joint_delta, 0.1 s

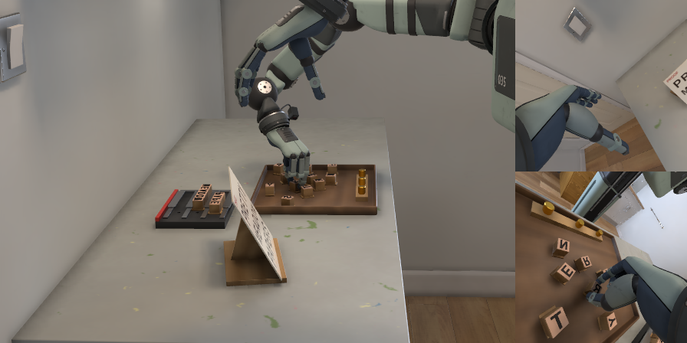R joints 102 33 -18 58 -66 -64 -104, 427 -389 25, 0 1 -100, -51 86 1, 8, tips 12 23 104, 13 50 106, 6 37 57, -8 34 51. L joints 157 33 38 109 51 -14 -21, 520 212 329, 0 0 -100, -100 0 0, 81, tips 13 10 103, 18 -89 104, 3 -89 105, -11 -90 102. Torso joints 725. Base. Camera 642 1304 540, -8 -96 -28, -100 9 -4

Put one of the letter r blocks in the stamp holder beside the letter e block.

R500500500500500500500492t501514496i502485495m500500498r500500498 B500500500
